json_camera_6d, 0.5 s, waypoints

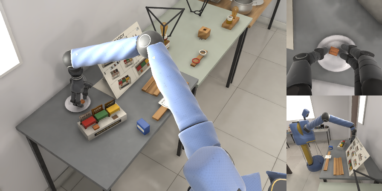R -355 26 1777, 0 69 73, -37 67 -64, 36, tips 0 -30 176, 15 29 178, -15 29 178. Base. Camera 1333, 0 -69 -72
{"arm": {"position": [-0.355, 0.026, 1.777], "rotation": [0.929, 0.269, -0.256, -0.371, 0.674, -0.639], "gripper": 0.036, "thumb": [0.000, -0.030, 0.176], "index": [0.015, 0.029, 0.178], "middle": [-0.015, 0.029, 0.178]}, "base": [0.000, 0.000, 0.000]}

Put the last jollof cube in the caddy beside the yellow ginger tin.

{"arm": {"position": [-0.355, 0.030, 1.780], "rotation": [0.929, 0.270, -0.254, -0.371, 0.673, -0.640], "gripper": 0.026, "thumb": [0.000, -0.026, 0.176], "index": [0.015, 0.024, 0.177], "middle": [-0.015, 0.024, 0.178]}, "base": [0.000, 0.000, 0.000]}
